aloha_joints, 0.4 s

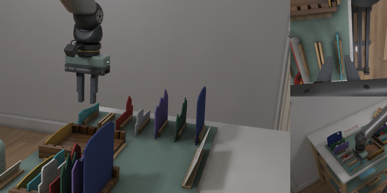R joints -23 23 43 115 -20 50 -12, 262 380 79, 0 0 -100, -100 1 0, 24. Torso joints 416. Base. Camera 694 -639 413, -25 93 -28, 96 27 5
[-0.410, 0.393, 0.756, 2.009, -0.348, 0.876, -0.208, 0.22, 0.416, 0.000, 0.000, 0.000]

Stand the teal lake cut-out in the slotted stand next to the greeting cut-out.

[-0.432, 0.419, 0.742, 2.004, -0.369, 0.856, -0.186, 0.22, 0.416, 0.000, 0.000, 0.000]
